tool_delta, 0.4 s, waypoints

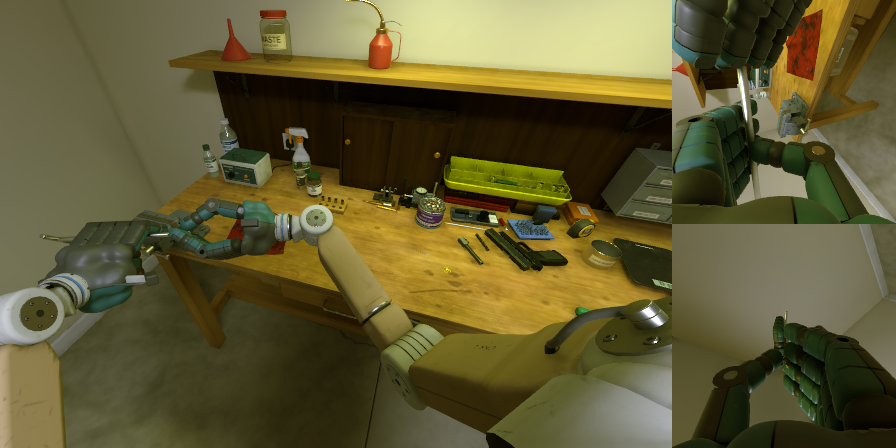R -305 400 446, -100 0 -7, 5 64 -76, 0, tips 0 -16 182, 43 10 184, 14 10 184, -14 10 184, -43 10 184. L -424 445 425, -6 46 89, 3 89 -46, 0, tips 0 -29 148, 43 -48 185, 14 -48 185, -14 -48 185, -43 -48 185. Camera 694, 0 65 76, 100 0 0

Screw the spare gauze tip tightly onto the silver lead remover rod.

R498502500500500444514t500491500i500508499m500508499r500509499l500508499 L500500500500500501500t500495497i500511499m500511499r500511499l500511499
